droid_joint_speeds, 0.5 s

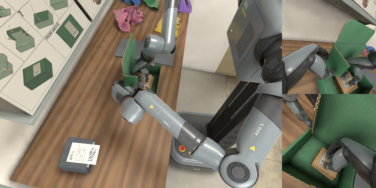R joints 75 45 -102 114 49 -60 105, 471 -11 67, -32 9 -94, 95 -5 -32, 28, tips 17 25 124, 26 69 125, 6 69 125, -15 69 121. L joints 16 51 -32 109 85 -38 30, 532 86 137, -22 -79 -58, -97 24 4, 32, tips 15 -22 123, 26 -70 125, 6 -70 124, -15 -71 121. Torso joints 697. Base. Camera 425 581 808, 5 -56 -83, -99 -11 2

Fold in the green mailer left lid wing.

[0.00, 0.00, 0.00, 0.00, 0.00, 0.00, 0.00, 0.56, 0.000, 0.000, 0.000, -0.002, -0.002, -0.001, 0.000, 0.000, 0.000, 0.000, 0.000, 0.000, 0.02, -0.05, -0.06, 0.02, -0.17, 0.05, 0.18, 0.77, 0.001, -0.012, -0.004, -0.001, 0.008, -0.003, 0.000, 0.004, -0.002, 0.001, 0.012, 0.000, 0.000, 0.000, 0.000, 0.000]
